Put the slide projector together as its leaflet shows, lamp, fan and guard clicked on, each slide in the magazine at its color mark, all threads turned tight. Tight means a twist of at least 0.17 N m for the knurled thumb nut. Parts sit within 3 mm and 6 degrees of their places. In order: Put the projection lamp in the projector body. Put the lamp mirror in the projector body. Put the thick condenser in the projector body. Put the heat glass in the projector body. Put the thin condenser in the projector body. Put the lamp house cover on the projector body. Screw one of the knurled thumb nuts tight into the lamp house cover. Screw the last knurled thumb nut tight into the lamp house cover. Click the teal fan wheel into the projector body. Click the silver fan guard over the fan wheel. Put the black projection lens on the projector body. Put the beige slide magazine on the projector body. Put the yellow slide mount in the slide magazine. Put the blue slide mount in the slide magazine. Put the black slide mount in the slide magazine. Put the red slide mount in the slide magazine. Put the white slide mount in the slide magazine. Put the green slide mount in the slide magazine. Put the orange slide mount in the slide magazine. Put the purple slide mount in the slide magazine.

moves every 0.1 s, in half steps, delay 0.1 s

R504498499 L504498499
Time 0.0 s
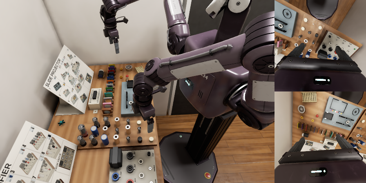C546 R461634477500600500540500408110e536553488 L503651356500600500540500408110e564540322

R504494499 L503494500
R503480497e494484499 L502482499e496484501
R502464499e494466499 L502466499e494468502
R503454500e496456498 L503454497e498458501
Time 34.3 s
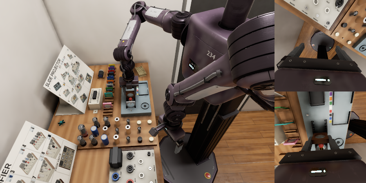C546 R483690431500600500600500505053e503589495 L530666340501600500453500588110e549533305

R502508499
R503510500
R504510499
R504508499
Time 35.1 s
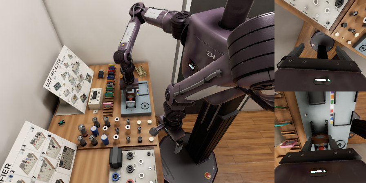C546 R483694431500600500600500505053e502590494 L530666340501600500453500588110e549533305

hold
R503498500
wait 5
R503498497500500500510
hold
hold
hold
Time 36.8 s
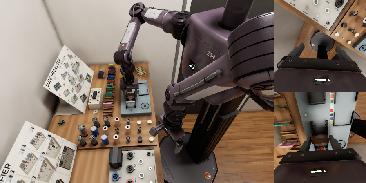C546 R483693431500600500600500505063e502590494 L529666340501600500453500588110e549533305

R498452501
R490444503
R466456509
R437474517501502502503
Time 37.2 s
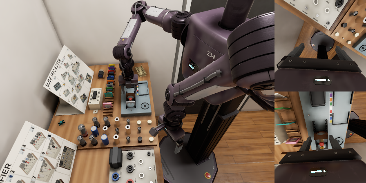C546 R479683432500600500600500505063e504587496 L530666340501600500453500588110e549533305

R419494524
R412508528
R410518529
R413522526500500500500
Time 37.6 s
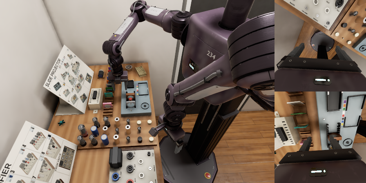C546 R462684437500600500600500504066e501588493 L529666340501600500453500588110e549533305

R422530522
R435538519e465508464
R462538513
R485526504
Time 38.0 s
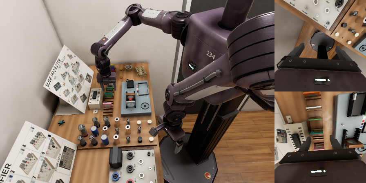C546 R445692442500600500600500504066e494590487 L529666340501600500453500588110e549533305

R500514500
hold
hold
hold
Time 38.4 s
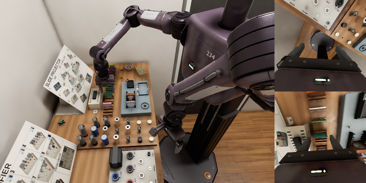C546 R445695443500600500600500504066e494590486 L530666340501600500453500588110e549533305

R502506499
R502516499
R502524499
R503528500
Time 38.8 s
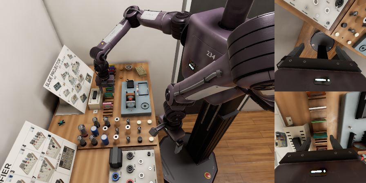C546 R444697443500600500600500504066e493592485 L530666340501600500453500588110e549533305

R504524499
R503518500
hold
R503500497
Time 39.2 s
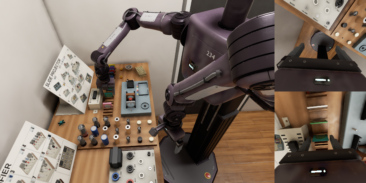C546 R444703443500600500600500504066e493593484 L530666340501600500453500588110e549533305

hold
R502498499500500500476
hold
hold
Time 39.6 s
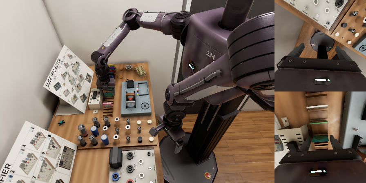C546 R444703443500600500600500504066e492594484 L530666340501600500453500588110e549533305

hold
hold
hold
hold
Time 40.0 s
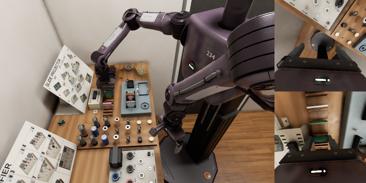C546 R444703443500600500600500504053e492594484 L530666340501600500453500588110e549533305

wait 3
R504484499
R504468499
R512450498
R526436497
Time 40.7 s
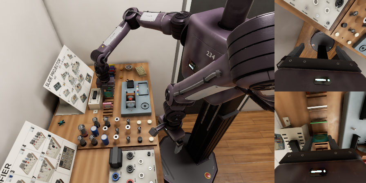C546 R445697443500600500600500504053e494591486 L529666340501600500453500588110e549533305

R552436491
R577446487
R590456487
R594464486
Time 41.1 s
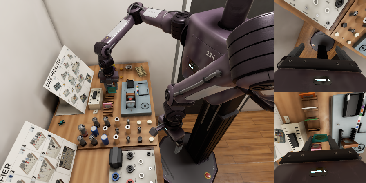C546 R460685441499600500600501504053e502588495 L530666340501600500453500588110e549533305

R596472485
R594482486500498500500
R578502488
R554522490
